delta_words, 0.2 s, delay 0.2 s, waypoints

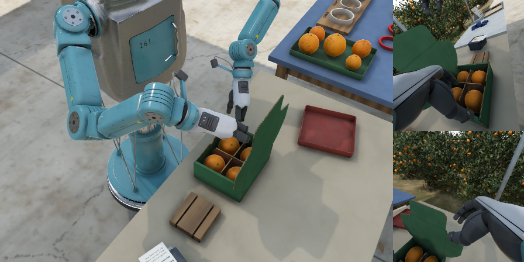R 91 667 579, 40 82 41, 85 -16 -51, 31, tips 15 24 124, 24 70 125, 6 70 125. L 123 866 809, -17 98 -11, -21 8 98, 49, tips 15 -3 124, 15 -90 125, 6 -44 73. Base. Camera 1812, 0 75 66, 100 -1 0

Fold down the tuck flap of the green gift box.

R right 64 up 10 away 30 tipaway 9 cw 2 tipleft 4 close 1t500500500i500500500m500500500 L right 10 up 20 away 40 tipnear 7 ccw 10 tipleft 13 open 1t500500500i500501500m500500500 B500500500
